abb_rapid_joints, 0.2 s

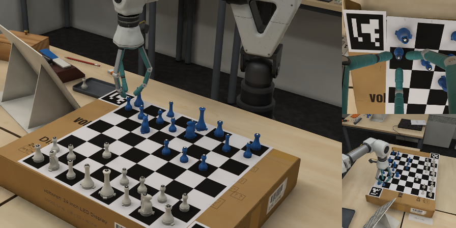R joints 119 59 -106 122 100 -86 9, 532 -258 161, -1 0 -100, 61 79 0, 28, tips 0 -20 199, 18 10 199, -17 10 199. Torso joints 252. Base. Camera 1760 398 815, -82 -35 -46, -41 91 4
MoveAbsJ [118.6,58.9,-106.3,121.7,100.3,-86.4,8.5], vmax, fine, tool0;
g_MoveTo 27.9;
Set_thumb [0.0,-20.4,199.1];
Set_index [17.7,10.2,199.1];
Set_middle [-17.4,10.4,199.3];
Set_torso [252.3];
Set_base [0.0,0.0,0.0];

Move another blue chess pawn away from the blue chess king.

MoveAbsJ [117.4,59.0,-108.8,122.4,97.8,-83.5,8.9], vmax, fine, tool0;
g_MoveTo 25.1;
Set_thumb [0.0,-18.3,199.1];
Set_index [15.7,9.2,199.1];
Set_middle [-15.4,9.4,199.3];
Set_torso [251.3];
